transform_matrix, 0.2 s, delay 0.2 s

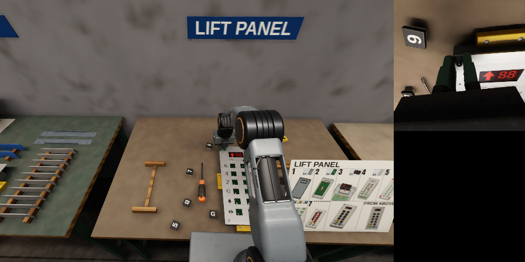R 596 62 51, 1 0 -100, 11 -99 0, 15. Base. Camera 20 170 758, 70 3 -72, 4 -100 0
matrix: 0.994 0.109 0.007 0.596 0.109 -0.994 0.005 0.062 0.008 -0.004 -1.000 0.051; gripper: 0.015
base: 0.000 0.000 0.000

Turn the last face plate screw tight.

matrix: 0.510 0.860 0.007 0.596 0.860 -0.510 0.003 0.062 0.006 0.004 -1.000 0.051
